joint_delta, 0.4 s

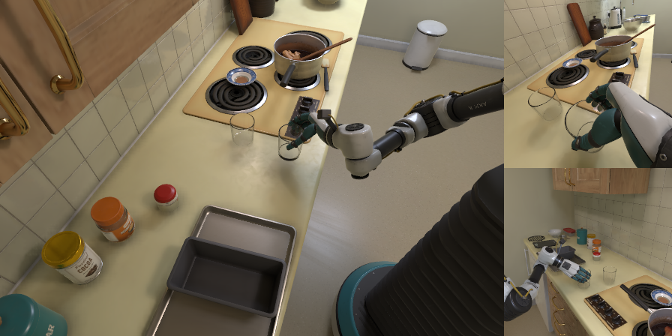R joints -12 37 112 -24 -98 145, 347 -542 106, 57 -45 -68, -57 -82 6, 73, tips 14 2 126, 21 90 126, 4 89 125, -13 87 122, -27 88 109. Torso joints 450. Camera 737 -9 752, -27 -56 -78, -90 43 0

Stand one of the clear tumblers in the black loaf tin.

R526472572504574351485t502516500i500488500m500492499r500498500l500499500
